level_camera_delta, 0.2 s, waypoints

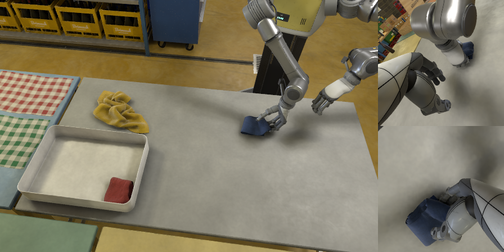R 347 1016 827, -76 65 -5, 65 76 3, 50, tips 13 18 134, 25 84 135, 6 84 135, -11 84 131. L 569 890 811, 0 100 1, 90 0 44, 44, tips 14 -21 134, 25 -81 135, 7 -81 135, -11 -82 131. Base. Camera 1065, 1 79 62, 100 -1 0

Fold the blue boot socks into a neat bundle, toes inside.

R498467501499503489501t500500500i500500500m500501500r500499500 L501500500500500500501t499501499i500500500m500500500 B500500500
